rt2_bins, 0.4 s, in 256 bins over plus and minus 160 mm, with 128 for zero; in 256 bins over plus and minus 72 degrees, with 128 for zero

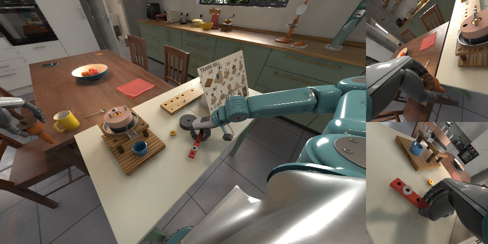R 396 -307 42, 0 0 -100, 87 49 0, 18, tips 15 30 124, 22 63 125, 4 63 125. L 681 197 193, 0 0 -100, -82 57 0, 46, tips 15 -14 124, 21 -74 125, 3 -75 124. Base. Camera 163 -47 493, 57 -41 -71, -59 -81 0

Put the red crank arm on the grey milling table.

0 129 129 113 129 127 128 245 128 128 128 128 128 128 128 128 128 128 128 128 128 128 128 173 128 128 128 128 128 128 128 128 128 128 128 128
